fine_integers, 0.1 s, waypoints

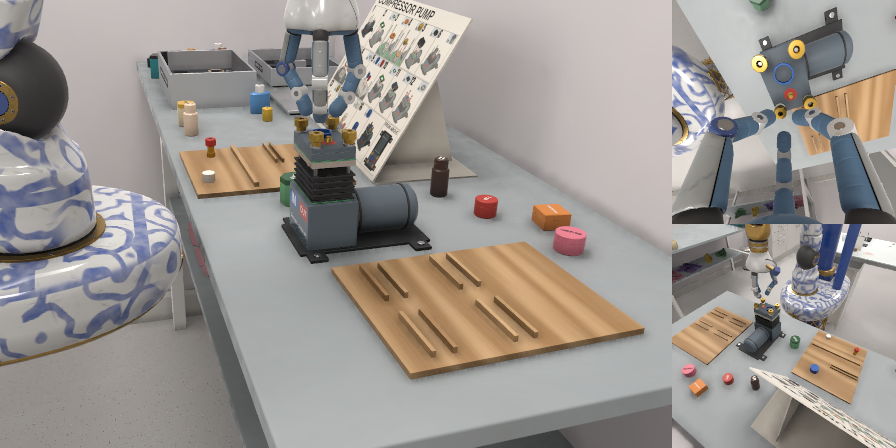R 402 -18 193, 1 -1 -100, 67 -74 1, 23, tips 0 -20 147, 17 10 147, -17 10 146. Base. Camera 167 -825 406, 28 87 -40, 96 -29 3
40233,-1798,19319,29189,11260,78,2271,0,-1952,14656,1661,975,14665,-1664,975,14647,0,0,0

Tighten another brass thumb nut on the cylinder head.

39755,-1652,17319,28358,13252,105,2247,0,-1963,14656,1728,996,14700,-1680,973,14644,-6,-14,-5
